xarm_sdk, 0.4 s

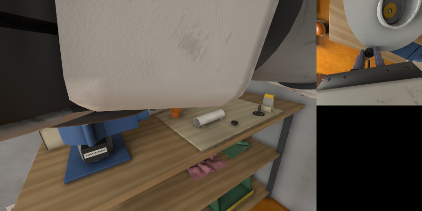R 614 355 202, 0 0 -100, 58 -81 -1, 25. Base. Camera 186 326 362, 84 -40 -36, -46 -88 -9
arm.set_servo_cartesian([613.6, 354.8, 202.1, -179.7, 0.1, 35.6])
arm.set_gripper_position(193)
base.move(0.0, 0.0, 0.0)

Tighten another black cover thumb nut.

arm.set_servo_cartesian([611.9, 353.8, 203.2, -180.4, 0.3, -13.3])
arm.set_gripper_position(0)
base.move(-0.2, -0.1, 0.0)
